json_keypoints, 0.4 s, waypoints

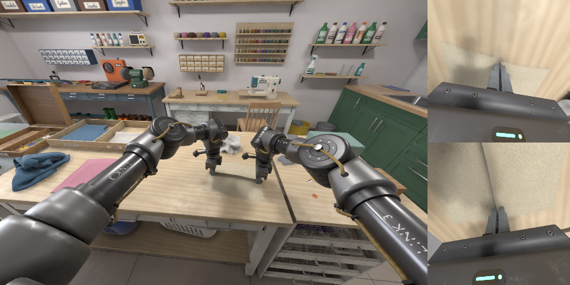R 663 -88 873, -1 0 -100, 100 0 -1, 2. L 665 150 873, 0 0 -100, 100 0 0, 2. Base. Camera 135 20 1450, 80 19 -57, 23 -97 0
{"right": {"points": [663.4, -88.2, 993.4, 651.6, -87.9, 873.5, 673.7, -87.9, 873.4]}, "left": {"points": [664.5, 149.5, 993.4, 675.6, 149.5, 873.4, 653.4, 149.6, 873.4]}, "base": [0.0, 0.0, 0.000]}

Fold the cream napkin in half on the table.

{"right": {"points": [661.9, -88.3, 1016.4, 651.2, -88.1, 896.4, 671.2, -88.2, 896.3]}, "left": {"points": [663.2, 149.2, 1016.3, 673.1, 149.2, 896.3, 653.1, 149.3, 896.4]}}
